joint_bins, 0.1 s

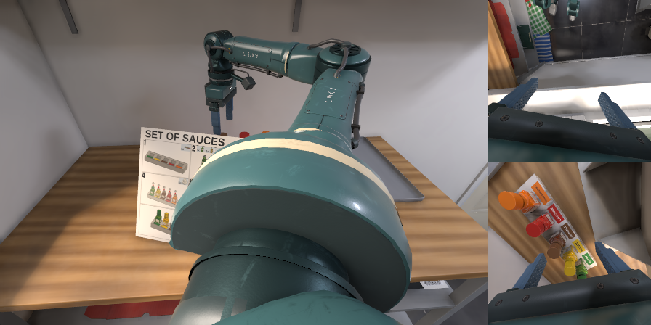R joints 54 109 -55 82 -80 91 161, 261 -664 1095, 2 -1 -100, 6 100 -1, 89. L joints 135 35 -114 86 126 -97 46, 459 189 1254, 0 0 -100, 0 100 0, 110. Torso joints 454. Base. Head -76 36. Camera 51 -84 1397, 20 -78 -59, -97 -25 0

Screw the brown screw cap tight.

129 132 129 134 130 129 131 212 128 128 128 128 128 128 128 255 128 128 128 128 128 128
